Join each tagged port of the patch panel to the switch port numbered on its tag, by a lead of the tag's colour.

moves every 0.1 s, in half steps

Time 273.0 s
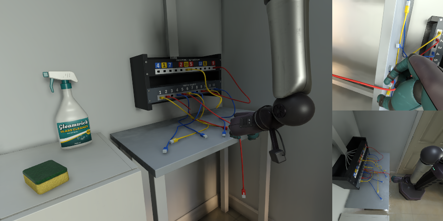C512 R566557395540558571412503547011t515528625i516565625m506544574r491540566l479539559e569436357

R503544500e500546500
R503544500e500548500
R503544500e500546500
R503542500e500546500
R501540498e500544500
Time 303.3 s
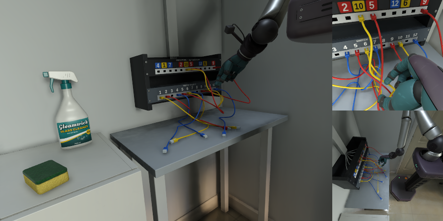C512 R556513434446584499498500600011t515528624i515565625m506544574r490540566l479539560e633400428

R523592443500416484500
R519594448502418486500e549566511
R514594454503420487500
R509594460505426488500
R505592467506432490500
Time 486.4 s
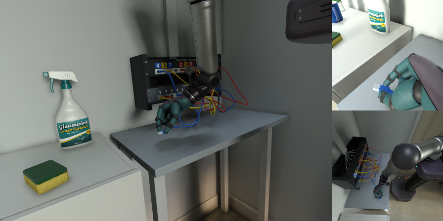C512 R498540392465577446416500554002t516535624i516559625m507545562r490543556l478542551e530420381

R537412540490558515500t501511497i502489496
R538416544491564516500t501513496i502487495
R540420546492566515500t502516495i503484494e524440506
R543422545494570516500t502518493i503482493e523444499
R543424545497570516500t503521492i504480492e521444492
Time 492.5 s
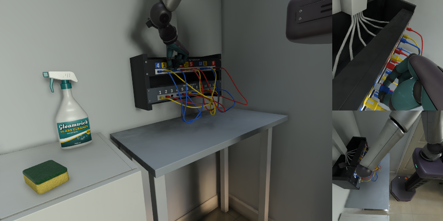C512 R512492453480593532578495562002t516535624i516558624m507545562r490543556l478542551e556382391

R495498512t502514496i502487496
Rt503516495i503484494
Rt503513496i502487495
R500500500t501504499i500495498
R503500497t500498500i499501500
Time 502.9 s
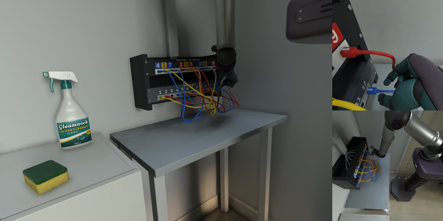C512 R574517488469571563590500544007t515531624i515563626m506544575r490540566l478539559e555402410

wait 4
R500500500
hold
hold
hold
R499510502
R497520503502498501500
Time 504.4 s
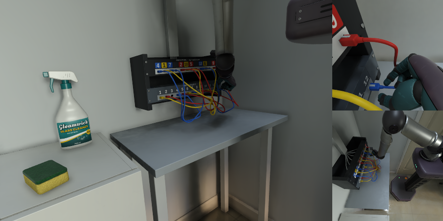C512 R573522490468570563589500545007t515531624i515563626m506544575r490540566l478539559e554407412

hold
hold
Rt500506500i500494500
hold
Rt500506500i501494500
Rt500505500i501494500
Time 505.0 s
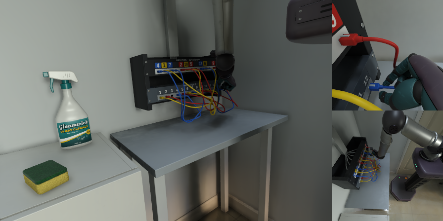C512 R573523490468570563589500545000t515536625i516558626m506544575r490540566l478539559e554407412

Rt500505500i501493500
Rt500505500i501493499
R499498502t500506500i500497499
R493498508t501512496i502487496m500500499r500500499
R487496512t502520492i504479492m500500497r500500497l501500497
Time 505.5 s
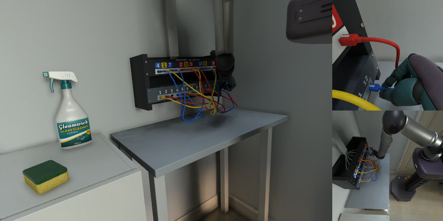C512 R573522490468571563589500545000t515539626i516555626m506544575r490540566l478539559e554407412

R483496517t504528487i506470486
R479494521t504531485i506468483m500500497r500500497
R478494526t504529486i506468484m500500497r500500497l501501498
R473492527m500500497l501501498
R471490530m500500497r500500497l500500498
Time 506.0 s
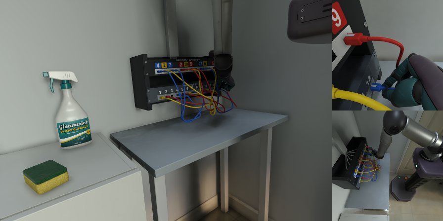C512 R572523491469571563590500544000t511543623i516553626m506544570r490540561l479540555e554408412

Rm500500497r500500497l500500498e490506494
R472490529m500500497l500500498
R477492523t507522490i506471486m500500499
R485492514t506508496i503486494m500500503r500500502l500500502
R493494505t505492501i500503499m500500506r500500504l500499505
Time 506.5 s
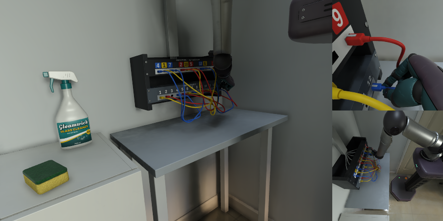C512 R572522491469572563590500544000t510545623i516555626m506544567r490540559l479540553e553408411

R503496497t505485502i499509499m500500506r500499504l500499505
R507496492t506484502i499509498m500500505r500500502l500499504
Rt503488501i499508499m500500502r500500502
Rt500497500i499505499m500500501r500500502
Ri500501501r500500502
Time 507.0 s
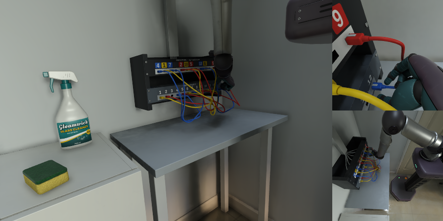C512 R572522491468570563589500545011t516528624i515565624m507544574r490539564l478539559e553407412

Rt499502500i500499501
Ri500498501r500501501
Rr500501501
hold
R507492492
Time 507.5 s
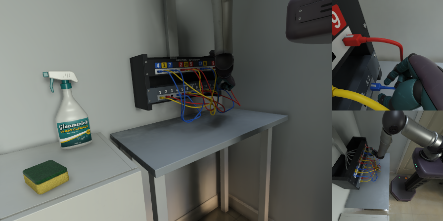C512 R572522490468570563589500545009t515530624i515564626m507544574r490540566l478539559e554407412

R513476479
R518466465500502500500
R520468453500504500500
R519474445500506500500
R519480439500506500500
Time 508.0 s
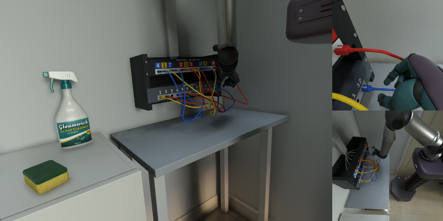C512 R575517483469570564590500543009t515530624i515564626m507544574r490540566l478539559e554401409

R521480433
R522480429500504500500
R528474423t500499500i500501500
R532468419
R538456414497498500500t500494500i500506500
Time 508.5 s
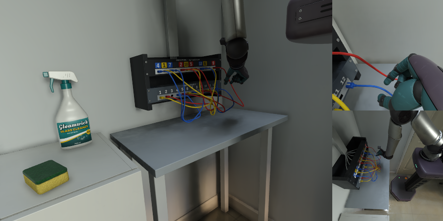C512 R580513469471571565591500541009t515529624i515564626m507544574r490540566l478539559e555395404

R541442411496494499500i500505500e524434460
R543430412494490498500t500489500i500511500e535420451
R540418418493488496500t500489500i500511500e549408439
R535418430493488496500t500491500e557406435
R529428446493490496500t500490500i500509500e557418438
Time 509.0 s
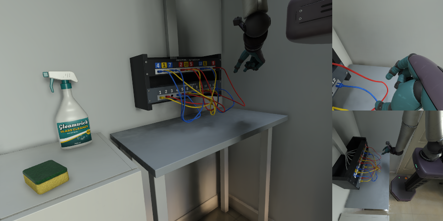C512 R588497452468574559588500548030t515515624i515578626m507544574r490540566l478539559e562379394

R519448463494492498500e545440452
R512470481i500505500e526466470
hold
hold
hold
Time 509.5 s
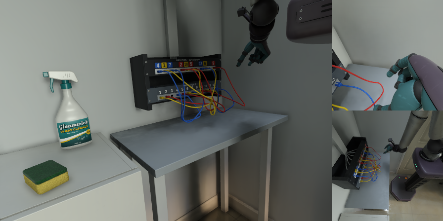C512 R589493448467575557587500550039t515510624i515584626m507544574r490540566l478539559e568371388

hold
hold
hold
hold
hold
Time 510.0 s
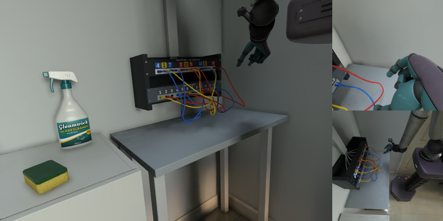C512 R589492448467575557587500550039t515510624i515584626m507544574r490540566l478539559e568371388

done
